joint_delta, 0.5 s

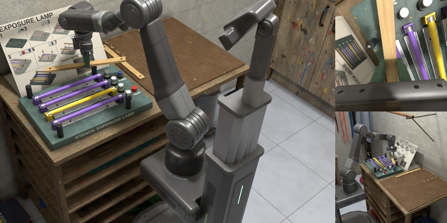R joints -16 35 72 0 73 -53, 594 85 136, 0 0 -100, -93 36 0, 25. Torso joints 354. Base. Camera -704 769 1135, 57 -50 -65, -63 -78 5

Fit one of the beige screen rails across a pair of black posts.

R429571399502528391476 B500500500
